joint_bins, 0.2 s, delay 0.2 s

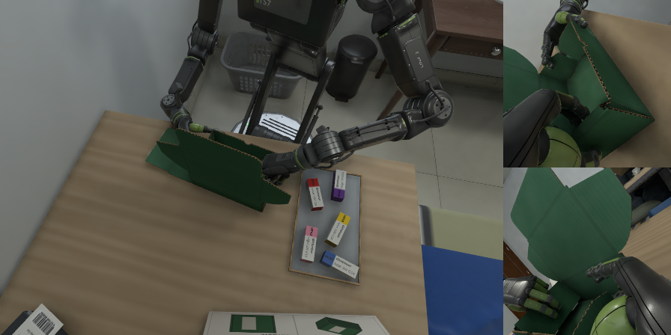R joints 3 14 -12 84 112 -52 -24, 431 -32 73, -13 98 -12, 96 16 23, 96, tips 15 -9 123, 24 106 124, 6 106 125, -10 40 66, -21 39 60. L joints 30 51 -46 108 71 -52 -51, 446 172 50, 33 2 -94, -14 99 -3, 29, tips 15 -32 124, 24 -78 125, 6 -75 125, -10 -40 59, -22 -39 59. Torso joints 433. Base. Camera 778 271 798, -41 -20 -89, -48 88 2

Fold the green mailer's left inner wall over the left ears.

128 128 128 129 128 128 128 227 128 128 128 128 128 128 128 128 128 128 128 128 128 128 128 128 129 128 129 129 128 128 0 129 124 126 128 129 128 128 129 129 128 127 127 128 128 127 128 128 128 128
